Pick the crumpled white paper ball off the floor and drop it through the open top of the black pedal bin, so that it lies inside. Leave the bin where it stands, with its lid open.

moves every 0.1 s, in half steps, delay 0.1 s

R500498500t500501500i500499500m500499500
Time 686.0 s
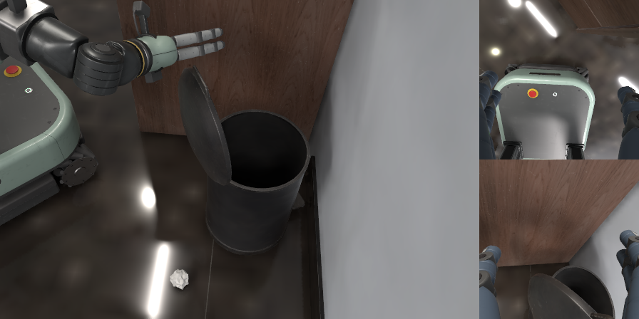C553 R483632415542542581589462474126t500425646i512574647m488574647e435603377 L408637496500600500566500425126t500575645i512426647m488426647e383579492

R497486480490498499500t500512500i500488500m500488500 L500498500
R491466446476496494500
R485454417463494492500t500510499i500490499m500490499
R478458399459492493500t500507499i500490499m500490499
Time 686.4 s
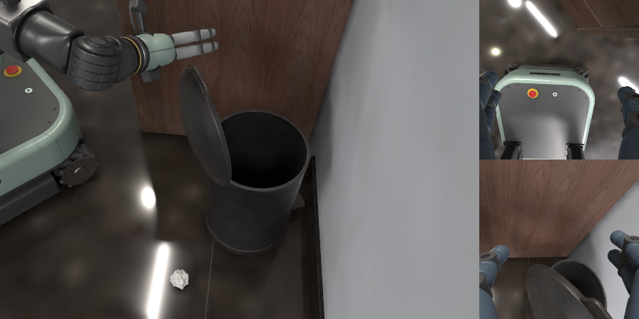C553 R481628406541550576588457481107t500437646i512561647m488561647e434595373 L408636496500600500566500425126t500575645i512426647m488426647e383579492

R471472392458490495500t500506500i500496500m500496500
R467486388458490497500t500506500i500495500m500495500
R465504388458490499500t500499501i500496501m500496501
R465526390458488501500t500510502i500486501m500486501
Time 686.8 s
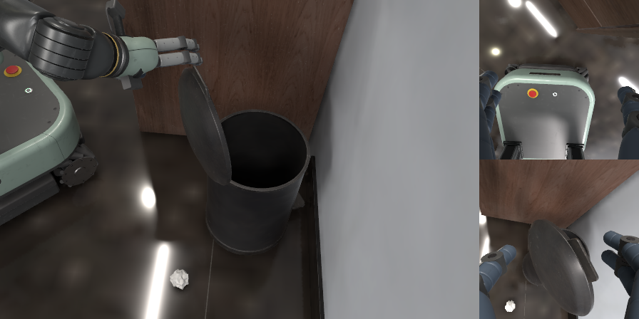C553 R475625386539567563587451498094t500443646i512554647m488554647e432585363 L408636496500600500566500425126t500575645i512426647m488426647e383579492

R469548396460488505500t500502500i500499500m500499500
R474566403462488506500t500509500i500494500m500494500 L500500502
R476578409462488508500t500498498i500506499m500506499
R477586415465488510500t500497499
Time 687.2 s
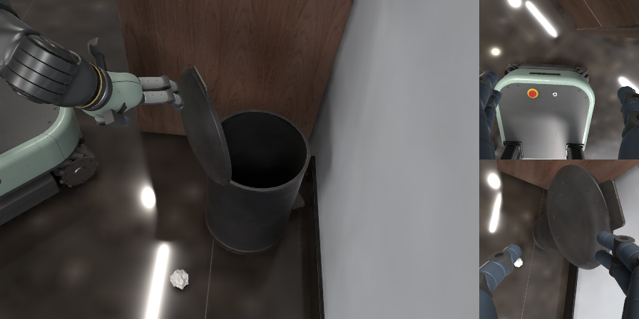C553 R470637367532582548588456516082t500449646i512549647m488549647e432587355 L408637496500600500566500425126t500575645i512426647m488426647e383579492

R477588417467488510500
R477590419469486510500i500502500m500502500
R479582427471488510500
R484570439475490510500
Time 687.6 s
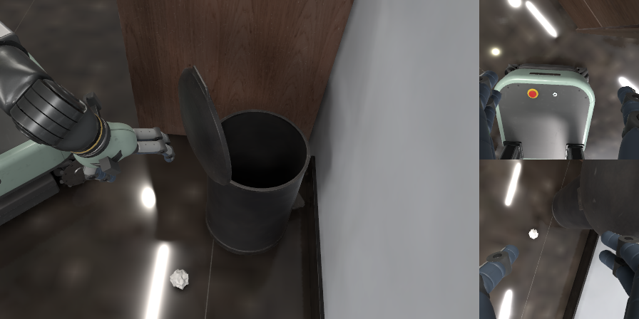C553 R466653352524591533588466531091t500445646i512554647m488554647e433596349 L408637496500600500566500425126t500575645i512426647m488426647e383579492

R487546459482494507500
R493524480
R498506494
hold
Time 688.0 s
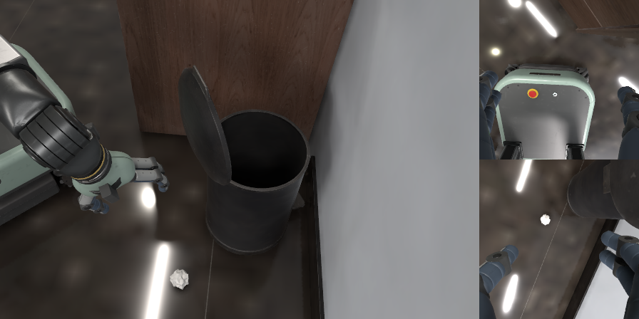C553 R464660346520594527589471536091t500445646i512554647m488554647e434600347 L408637496500600500566500425126t500575645i512426647m488426647e383579492

hold
hold
hold
R500494502
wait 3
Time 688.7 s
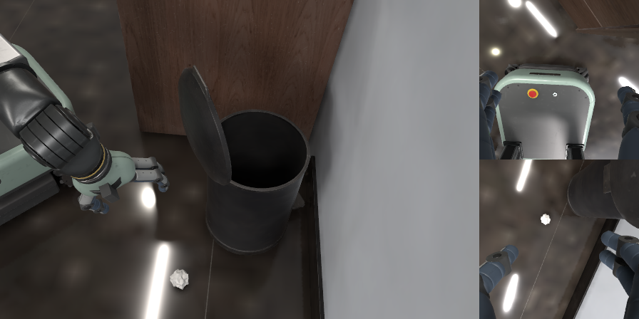C553 R464659346520594527589471536091t500445646i512554647m488554647e434599347 L408637496500600500566500425126t500575645i512426647m488426647e383579492

R508526507488488497500
R517554513478478493500
R523576519471472492500
R523578521469472492500
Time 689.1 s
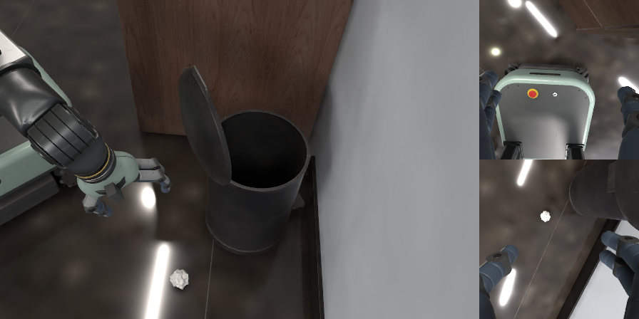C553 R466666348520596521584472546091t500445646i512554647m488554647e435605353 L408637496500600500566500425126t500575645i512426647m488426647e383579492

R521580521469470492500
R519580521468470494500
R519580523468470496500
R518580525470470496500
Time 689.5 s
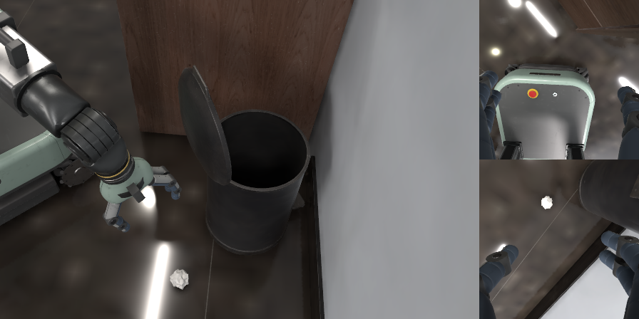C553 R470681351522597506573480565091t500445646i512554647m488554647e437616363 L408637496500600500566500425126t500575645i512426647m488426647e383579492

R516580527470470498500
R516576527470470498500
R516566529472474500500
R514552525478478499500
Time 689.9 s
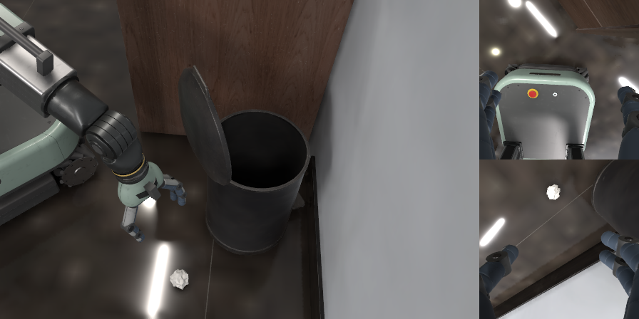C553 R473696355523597492559493581091t500445646i512554647m488554647e439628373 L408637496500600500566500425126t500575645i512426647m488426647e383579492

R509532517
R504512508494494498500
hold
hold
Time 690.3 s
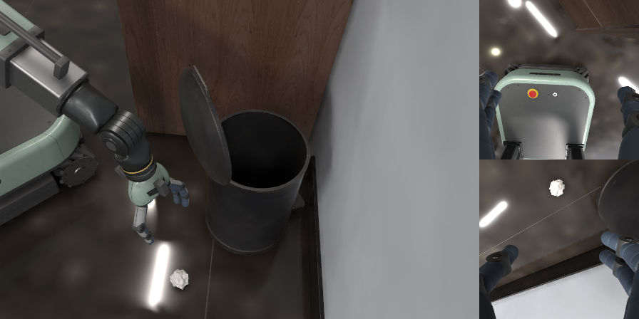C553 R475701358525596486552499585091t500445646i512554647m488554647e440632377 L408637496500600500566500425126t500575645i512426647m488426647e383579492

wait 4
R498500500
hold
hold
R500498500
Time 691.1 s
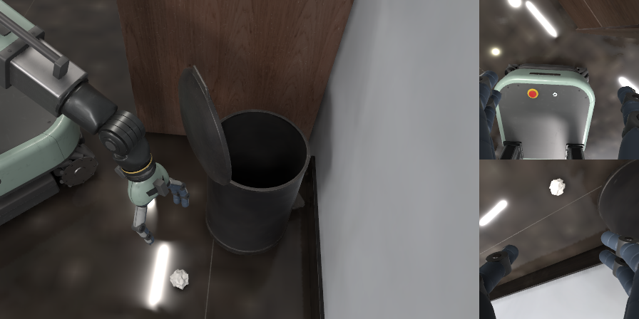C553 R475701358525596486552499585091t500445646i512554647m488554647e439632377 L408637496500600500566500425126t500575645i512426647m488426647e383579492

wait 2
R500500500 L500500500
R500506500e502506498 L500506500e500508502
R500516500e502518498 L498518500e500518500
R500528500e502530500 L498528502e500530500
R500536500e502538500 L500538502e500540500
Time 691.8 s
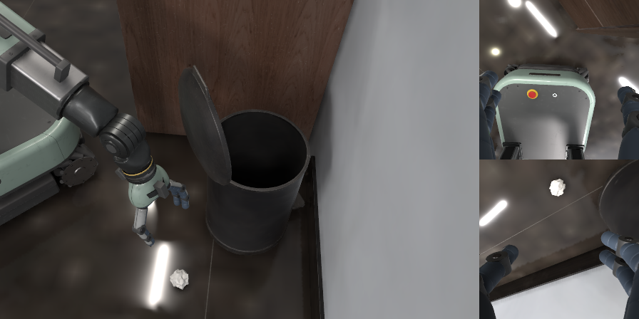C553 R475704357525596486552499585091t500445646i512554647m488554647e440635376 L408640496500600500566500425126t500575645i512426647m488426647e383582492

R500546500e502548500 L500548502e500548500
R500556500e502556500 L500556500e500556500
R500564500e502564500 L500564500e500562500
R500562500e502562500 L500564500e500562500
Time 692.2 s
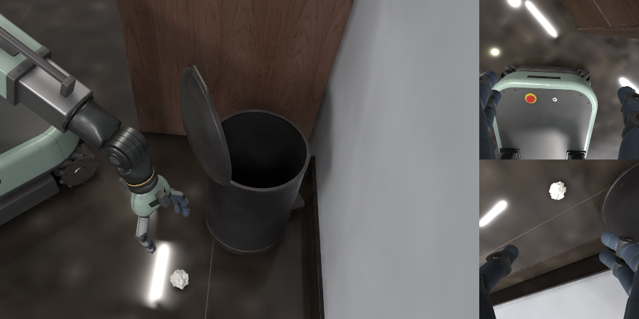C553 R475714357525596486552499585091t500445646i512554647m488554647e440645376 L408650496500600500566500425126t500575645i512426647m488426647e383592492

R500556502e502556500 L500558502e500558500
R498552502e500554500 L500554502e500554500
R498552502e500554500 L500552502e500554500
R500552500e502554500 L500552500e500554500
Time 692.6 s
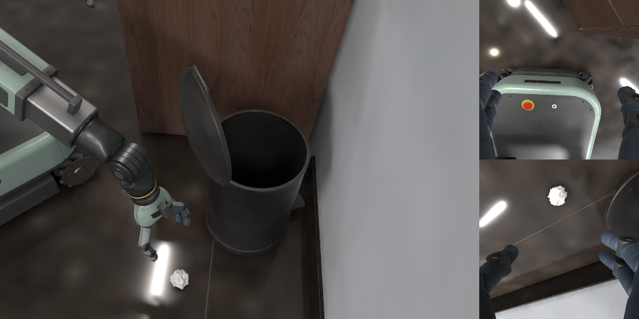C553 R475725358525596486552499585091t500445646i512554647m488554647e440656377 L408660496500600500566500425126t500575645i512426647m488426647e383602492

R500552500e502554498 L500552500e500554500
R500550500e502552498 L500552500e500554500
R500550500e502552500 L500552500e500554500
R500552500e502552500 L500552500e500554500
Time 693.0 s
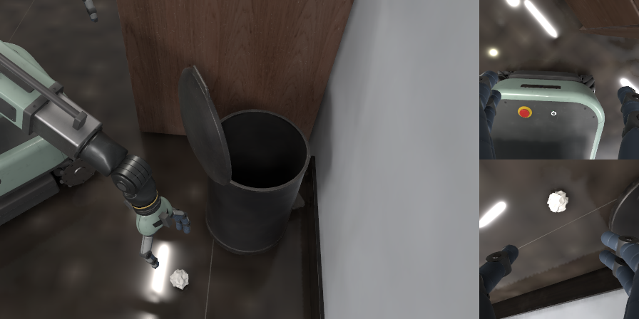C553 R475735358525596486552499585091t500445646i512554647m488554647e440665376 L408670496500600500566500425126t500575645i512426647m488426647e383612492

R500552500e502552500 L498552502e500552500
R500544500e502546500 L498546502e500546500
R500546500e502548500 L500548502e500548500
R500548500e500550500 L500548500e500550500
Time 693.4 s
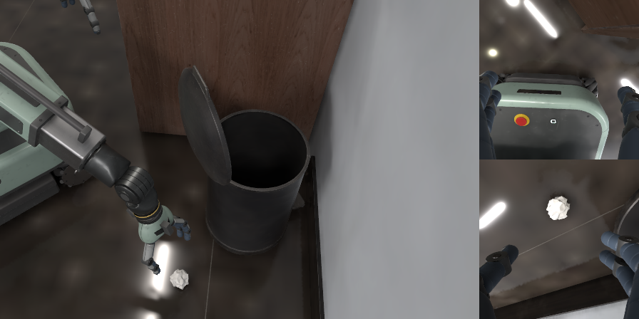C553 R475744357525596486552499585091t500445646i512554647m488554647e440674376 L408679496500600500566500425126t500575645i512426647m488426647e383621492

R500548500e500550500 L500548500e500550500
R500546500e500548500 L500548500e500548500
R500542500e500544500 L500542500e500544500
R500540500e500544500 L500542500e500544500
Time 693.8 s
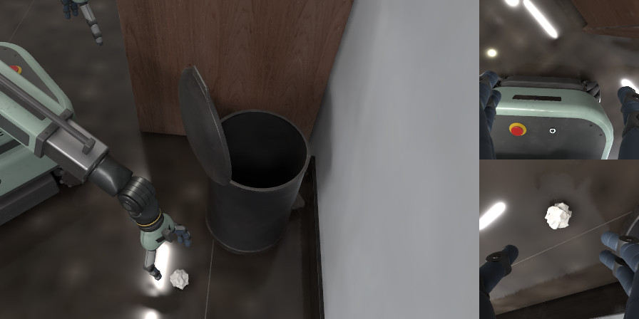C553 R475753357525596486552499585091t500445646i512554647m488554647e440683376 L408688496500600500566500425126t500575645i512426647m488426647e383630492

R500546500e500548500 L500546500e500548500
R500546502e500548500 L500546502e500548500
R500542502e500546500 L500544502e500546500
R500534500e500538500 L500536502e500540500
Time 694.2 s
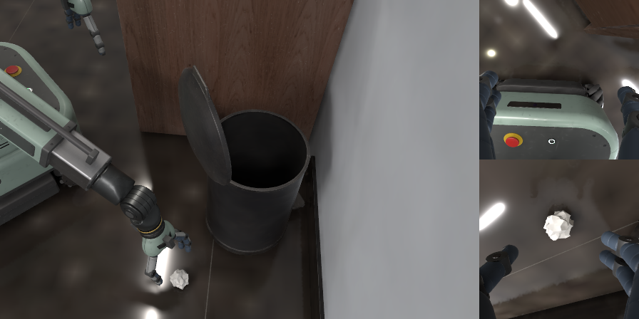C553 R475761358525596486552499585091t500445646i512554647m488554647e440692377 L408697496500600500566500425126t500575645i512426647m488426647e383639492

R500526500 L500526500
R500516500e500518500 L500516500e500518500
R500506500
hold
